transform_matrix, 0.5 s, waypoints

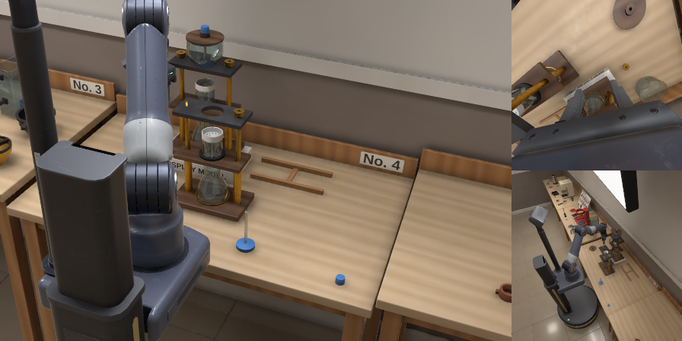R 540 232 990, -1 0 -100, 30 95 0, 52. Base. Camera -970 -592 1878, 79 27 -55, 35 -94 4
matrix: -0.954 0.299 -0.006 0.540 0.299 0.954 0.001 0.232 0.006 -0.001 -1.000 0.990; gripper: 0.052
base: 0.000 0.000 0.000

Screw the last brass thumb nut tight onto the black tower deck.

matrix: -0.816 -0.578 -0.002 0.591 -0.578 0.816 0.005 0.302 -0.001 0.005 -1.000 0.878
